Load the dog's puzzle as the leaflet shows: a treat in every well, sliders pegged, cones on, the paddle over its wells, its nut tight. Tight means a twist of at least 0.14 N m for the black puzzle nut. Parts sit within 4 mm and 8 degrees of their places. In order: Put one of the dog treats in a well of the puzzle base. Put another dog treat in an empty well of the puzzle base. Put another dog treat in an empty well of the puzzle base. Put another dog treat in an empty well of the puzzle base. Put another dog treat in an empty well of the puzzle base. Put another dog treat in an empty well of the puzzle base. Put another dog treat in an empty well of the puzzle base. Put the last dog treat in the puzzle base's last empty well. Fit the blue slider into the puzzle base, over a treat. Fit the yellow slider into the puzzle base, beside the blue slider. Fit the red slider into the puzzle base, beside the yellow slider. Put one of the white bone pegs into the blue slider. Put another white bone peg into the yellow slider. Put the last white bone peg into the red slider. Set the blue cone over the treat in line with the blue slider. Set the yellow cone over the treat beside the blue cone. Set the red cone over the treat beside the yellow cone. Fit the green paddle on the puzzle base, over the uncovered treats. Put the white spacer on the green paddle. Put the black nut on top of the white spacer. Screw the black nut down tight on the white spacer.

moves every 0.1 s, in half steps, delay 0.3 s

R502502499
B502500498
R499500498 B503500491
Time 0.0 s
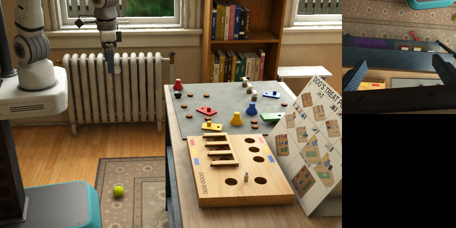C527 R447617569500600499478501597110e380521619

B503500480
R504502499 B505500466
B507499453
B506499442
R499500498 B505499433
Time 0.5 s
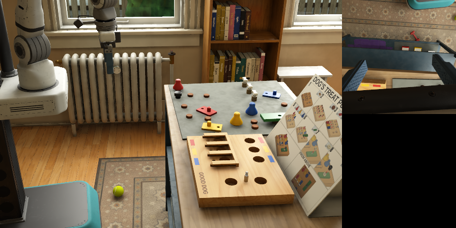C527 R447617568500600499479501598110e379520619

B504498422
B504498412
R499500498 B506496403
B508496396
R500502503500502500500 B511495387
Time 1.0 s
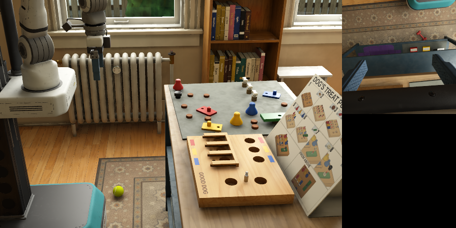C527 R439617553500600499495501600110e381520616

B521496375
B533499362
R520512486 B539503354
B526514371
R535514495 B511525393
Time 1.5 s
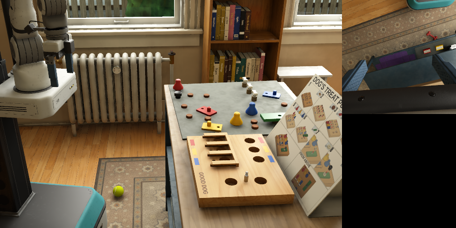C527 R415616538501600499516501599110e373520609

B507525379
B503516400
B502505429
B502502427
B505507436
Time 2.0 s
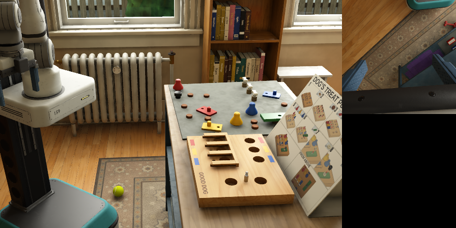C527 R390619510499600501553500585110e375520598

R527518470505498503500 B506513447
B506515442
B503512450
R489488527 B501505478
B501505481
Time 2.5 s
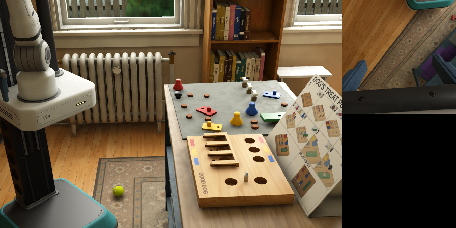C527 R366621500499600503571499571110e371521589

R523530443 B504506489
B506506497
B508506508
B510506524
R503496513 B513507541
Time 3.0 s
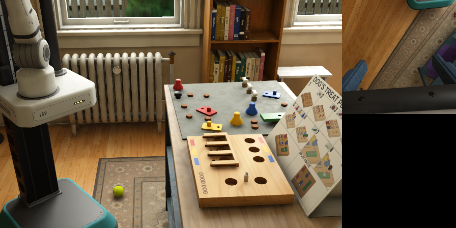C527 R359620502499600502574499567110e369521587

B516507558
R520516474 B519504561
R509510485501498502500 B522500565
B529502581
B535504594
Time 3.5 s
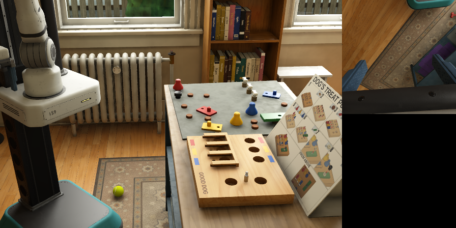C527 R374616506500600499568501574110e378521588

R525506496 B523499598
B524499603
B535505604
B528504599
B517505600
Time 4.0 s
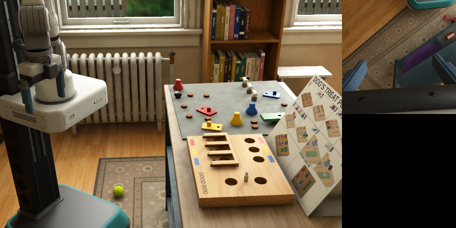C527 R415619498500600501545500589110e394521585

B526513578
R544508513 B526504555
B521499549
B516502550
B513504547
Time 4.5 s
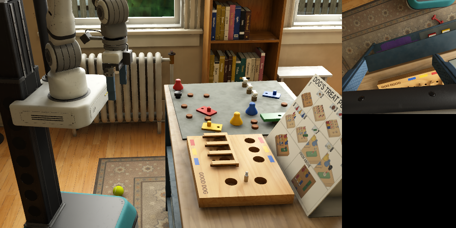C527 R466617519499600498514502599110e420522585

R511502507 B509502542
B506502535
R500502497 B504504521
hold
R497502493
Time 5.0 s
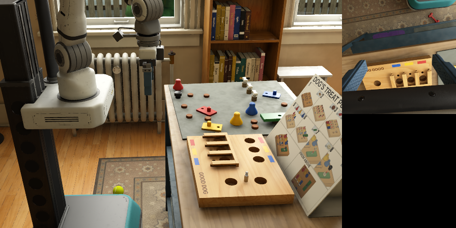C527 R484617525500600499500501600110e433522587

hold
hold
hold
hold
hold
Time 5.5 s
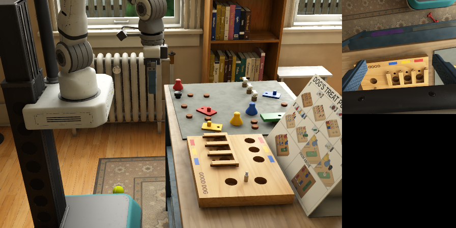C527 R486617528500600499498501600110e434522588

hold
hold
R503502497
R507504505500500500460 B500500500
R521512514500496500460
R539522523500490500460
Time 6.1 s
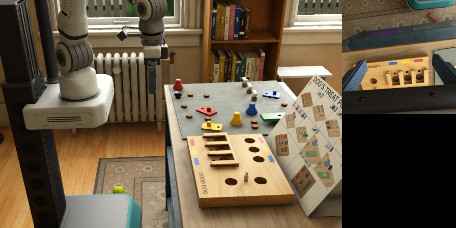C527 R486617528500600499498501600110e434522588

R560536533500484500460
R576544544500480500460
R584546550501478502460
R584546550501476502467
R584548550502476499500
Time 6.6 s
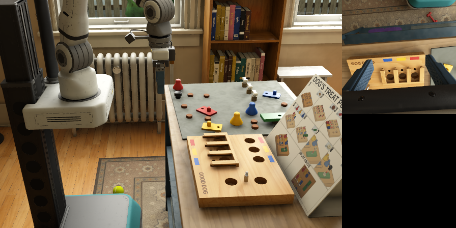C527 R493621533501600499491501600083e438523587

R585548552502478499500
R587546551502478499500
R587546551502478499500
R584546550502478499500
R584546550500476500500
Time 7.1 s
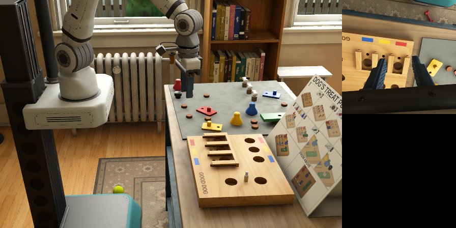C527 R515633546500600499470501595041e454528585

R587548551500476500500
R587548551502478499500
R585546552502478499500
R585546552500478497500
R587548551499478498500
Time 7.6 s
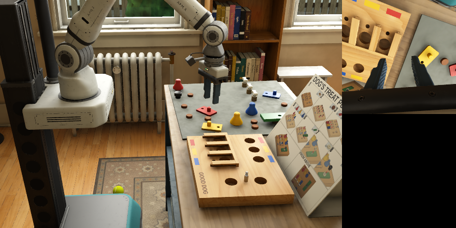C527 R537645560499600499451500587041e472538586

R587548551500476500500
R588548552502476499500
R588548552502478499500
R587546551500478500500
R585544547500478500500
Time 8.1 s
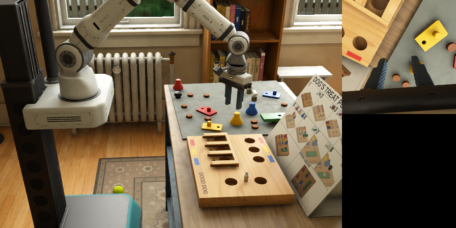C527 R559657574500600499434500575041e490552591

R569536537502484499500
R549526525502490499500
R528512513500494497500
R515506506
R507502499500500500500
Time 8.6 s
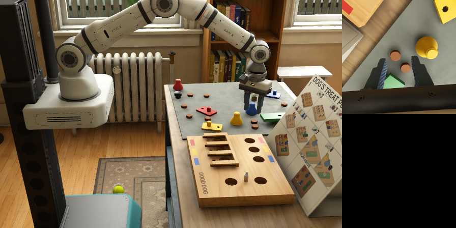C527 R578667585499600499421500562041e504571596

hold
hold
hold
hold
R510504500
R513506500
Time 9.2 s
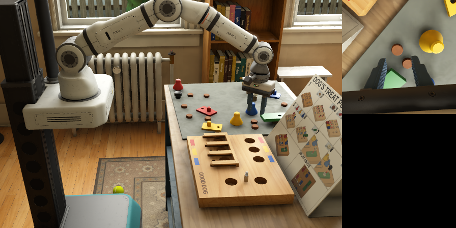C527 R582670588500600500419500559041e506574597

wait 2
R509502498
hold
R509508498
R507524499
R509544498
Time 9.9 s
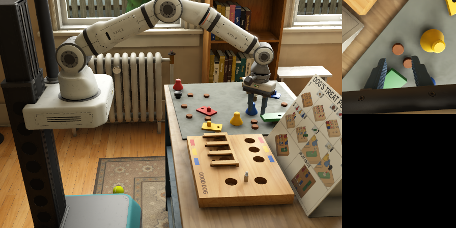C527 R582670588500600500419500559041e506575597

R509562498
R510568497
R509558498
R510542500
R508524501
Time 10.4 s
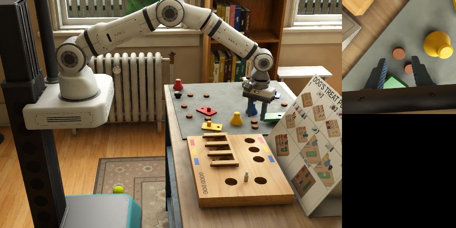C527 R583678588500600500419500559041e508579597

hold
hold
R509502498500500500480
hold
hold
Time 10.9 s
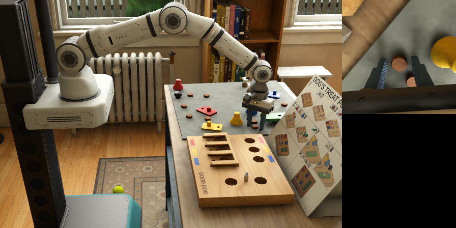C527 R583687588500600500419500559041e510585597

hold
hold
hold
hold
hold
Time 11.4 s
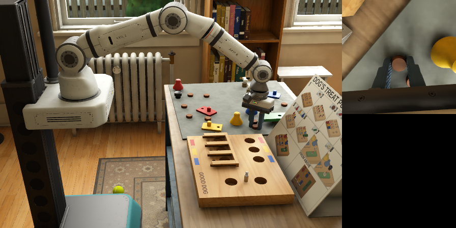C527 R583687587500600500419500559024e510585597

R507482497500502500500
R506464488500506500500
R501456460500524500500
R496464431501542502500
R494474410501554502500
R493484403500558500500
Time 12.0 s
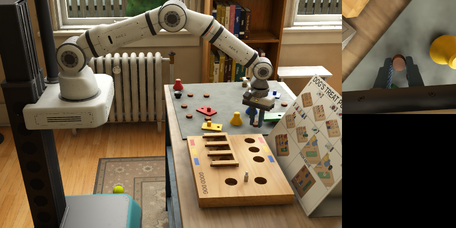C527 R583682586501600500420501561022e509582596

R492488401498560501500
R492488398498560501500
R492488398500560500500
R492488398500560500500
R494488400500560500500
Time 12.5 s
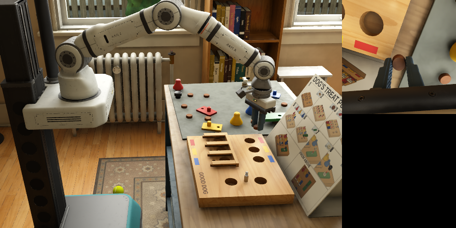C527 R579675564500600500457500590022e505578585

R495488399500560500500
R494490400498558501500
R495492404498554501500
R498492424500542500500
R501496448500530500500
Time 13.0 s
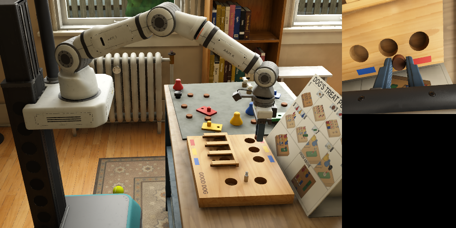C527 R575671541501600500506500600022e502581571

R506500472500516500500
R508502488
hold
hold
R509516495
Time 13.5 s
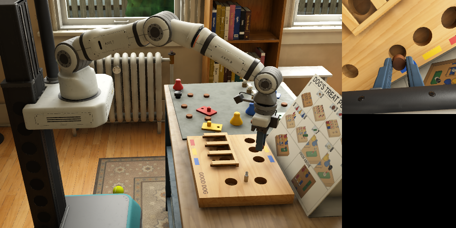C527 R572669522500600500544500590022e500585563

R509530495
R508542494
R508544494
R508538494
R509528495
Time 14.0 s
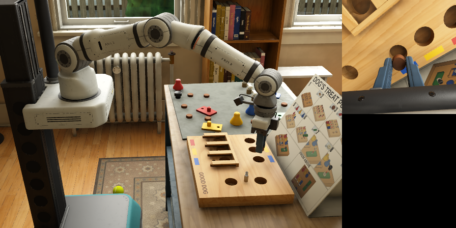C527 R572671521501600500545500590022e501587562

R509516495
hold
hold
R510504497500500500509
hold
